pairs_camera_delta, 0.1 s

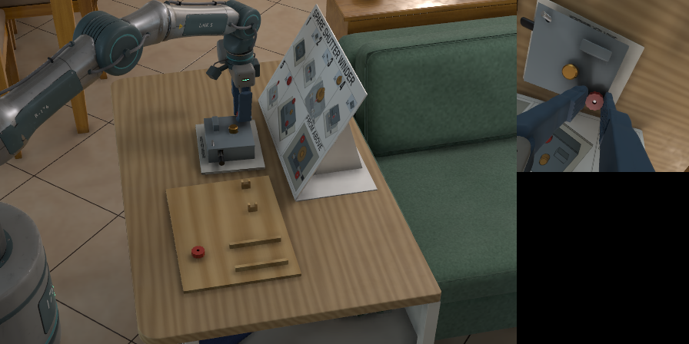R -43 -150 2106, 0 79 61, -24 -59 77, 25. Base. Camera 1239, -2 -79 -61

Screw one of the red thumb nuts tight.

position x=+8 y=+1 z=+0 rotation rx=+0.0 ry=+23.5 rz=+17.5 grip=-25
